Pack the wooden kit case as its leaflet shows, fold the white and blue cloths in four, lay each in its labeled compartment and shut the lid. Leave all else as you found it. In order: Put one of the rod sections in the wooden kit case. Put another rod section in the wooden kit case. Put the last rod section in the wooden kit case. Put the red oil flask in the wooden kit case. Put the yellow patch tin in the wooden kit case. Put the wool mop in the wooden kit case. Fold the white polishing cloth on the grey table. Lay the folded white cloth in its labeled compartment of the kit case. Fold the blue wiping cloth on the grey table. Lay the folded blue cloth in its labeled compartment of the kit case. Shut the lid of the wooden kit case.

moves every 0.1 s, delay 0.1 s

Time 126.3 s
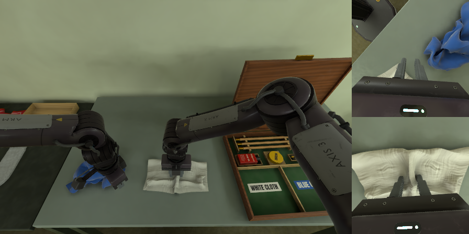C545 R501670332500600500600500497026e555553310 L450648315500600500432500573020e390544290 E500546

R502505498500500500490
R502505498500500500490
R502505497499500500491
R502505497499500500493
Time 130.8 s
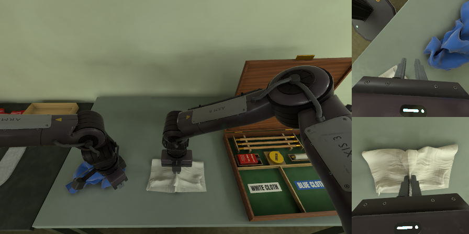C545 R501659331500600500600500497005e558545309 L450648314500600500432500573020e390543289 E500546

R501490499
hold
hold
hold
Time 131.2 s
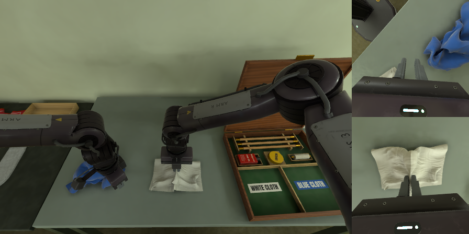C545 R501656331500600500600500497003e559544309 L450648314500600500432500573020e390543289 E500546

hold
hold
R501488499
R501475499
R501461499e506475496
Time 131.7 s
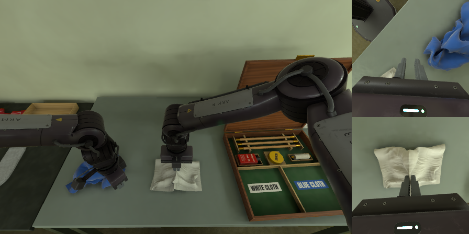C545 R501651331500600500600500497003e560541309 L450648314500600500432500573020e390543289 E500546

R503453497e509471494
R514452494e519470491
R526459490500499500500
R539474486499498500500
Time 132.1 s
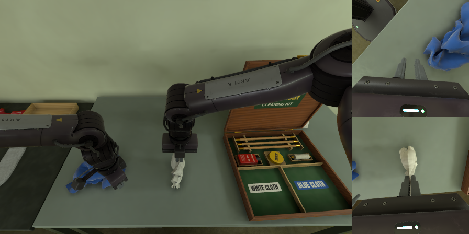C545 R507631329500600501600500497003e570527304 L450648314500600500432500573020e391543289 E500546

R548489482499498500500
R552497481500498500500
R551499482500498500500e544495479
R551500481500498500500e541496476
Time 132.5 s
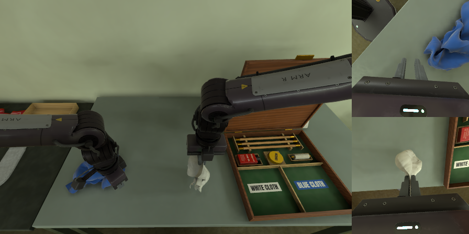C545 R528628322499600501600501501003e589524296 L449648314500600500432500573020e390543289 E500546

R551499481500498500500e544502472
R551500482499498500500e546513470
R551501484499498500500e543516467
R549504489e536515467
